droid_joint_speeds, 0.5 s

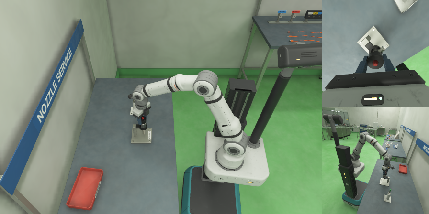R joints 103 26 96 0 57 -165, -64 -529 161, 0 0 -100, -89 46 0, 43. Torso joints 440. Base. Camera 848 -293 1244, -69 -9 -72, -14 99 0

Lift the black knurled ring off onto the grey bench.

[0.00, -0.03, -0.02, 0.00, 0.05, -0.01, 0.70, 0.000, 0.000, 0.000, 0.000]
